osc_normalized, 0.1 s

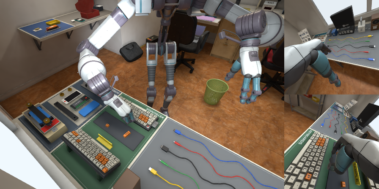R 668 -329 45, -8 8 -99, 73 68 0, 6, tips 24 39 133, 26 77 136, 9 54 92. L 730 162 291, 0 0 -100, -100 0 0, 119, tips 21 14 152, 30 -130 154, 6 -130 154. Base. Camera 1177 -274 722, -71 5 -70, 8 100 -1

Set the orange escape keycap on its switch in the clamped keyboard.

[0.012, -0.062, 0.002, 0.009, 0.003, 0.240, 0.89, 0.000, 0.000, 0.000, 0.000, 0.000, 0.000, 0.000, 0.000, 0.000, 0.000, 0.000, 0.000, 0.000, 0.000, 0.000, -1.00, 0.000, 0.000, 0.000, 0.000, 0.000, 0.000, 0.000, 0.000, 0.000, 0.000, 0.000, 0.000]
